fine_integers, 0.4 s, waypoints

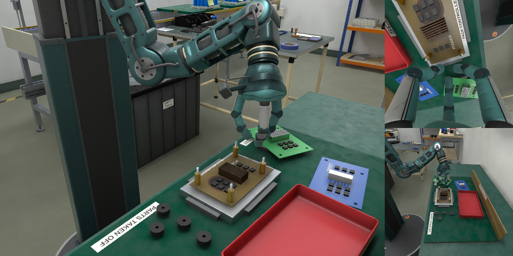R 407 208 98, 1 1 -100, -83 55 0, 22, tips 0 -20 152, 17 10 152, -17 10 152. Base. Camera 842 -242 428, -75 49 -46, 55 84 0
40724,20751,9777,-14825,27600,61,2248,0,-1969,15227,1689,975,15218,-1682,971,15207,0,0,0

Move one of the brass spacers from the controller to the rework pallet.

37661,17755,9618,-14847,27666,38,2302,0,-1970,15189,1730,983,15232,-1680,954,15233,-17,0,-1
